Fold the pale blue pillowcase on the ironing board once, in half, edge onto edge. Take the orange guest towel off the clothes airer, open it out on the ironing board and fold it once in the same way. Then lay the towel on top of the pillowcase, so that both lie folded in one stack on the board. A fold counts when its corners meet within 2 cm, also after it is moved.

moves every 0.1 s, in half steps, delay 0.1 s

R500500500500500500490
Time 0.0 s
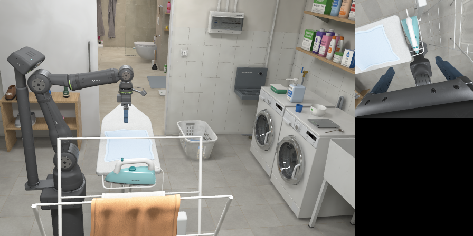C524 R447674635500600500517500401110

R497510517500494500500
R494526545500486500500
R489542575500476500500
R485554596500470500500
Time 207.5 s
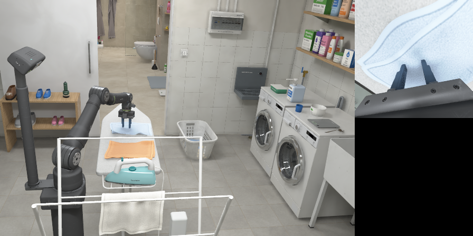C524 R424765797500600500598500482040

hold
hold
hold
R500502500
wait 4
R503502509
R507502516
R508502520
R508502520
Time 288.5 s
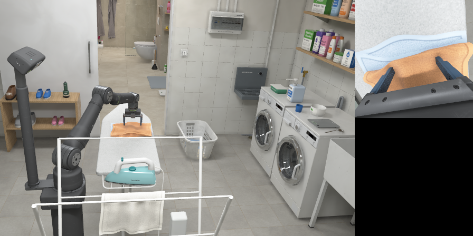C524 R435762803497598517599500514110

R497502520
R498502518501502499500
R497502517501504499500
hold
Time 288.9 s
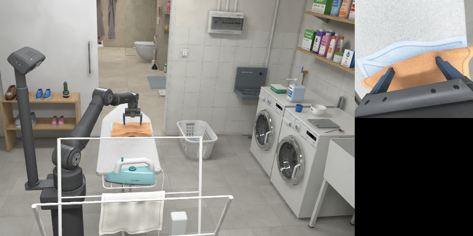C524 R434762807499598517599499512110

R500500503
hold
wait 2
R500466500499500501500
R500432494
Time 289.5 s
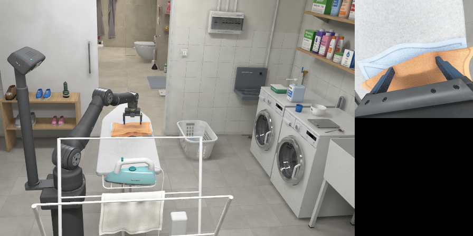C524 R434760807499599517599499512110

R500408466496512501500
R499410431491524503500
R498412401487532501500
R498420387486538503500
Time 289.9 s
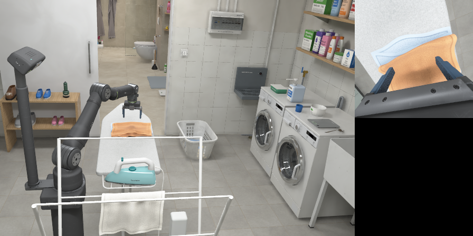C524 R434741795499599512600501498110

R499424381484540501500
R499430384483538503500
R497438400486534503500
R498450421489526503500
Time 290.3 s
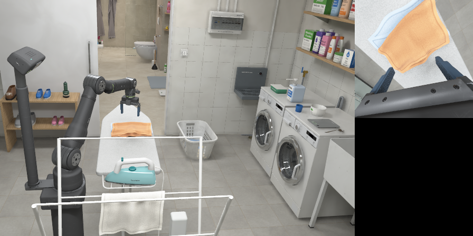C524 R434727772500600503596501471110

R498472455493516501500
R499490482
hold
hold
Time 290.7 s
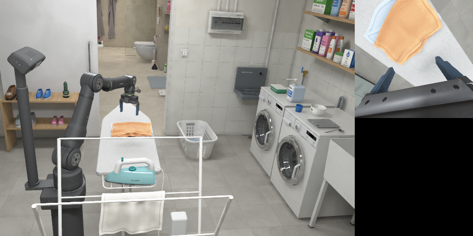C524 R433723766499600500594500465110

hold
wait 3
R500502503
hold
R500500500
